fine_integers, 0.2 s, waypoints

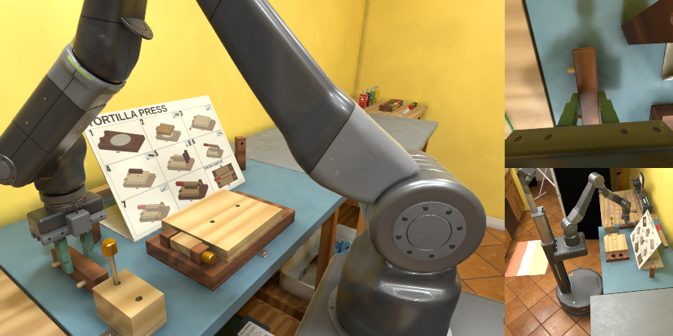R 590 113 38, 0 0 -100, -12 -99 0, 29. Base. Camera 75 403 429, 43 -82 -37, -88 -47 2
59037,11296,3781,-31325,1947,-47,2920,0,0,0

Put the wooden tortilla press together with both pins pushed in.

59090,11228,4687,-31331,1948,-36,0,-2,-5,0
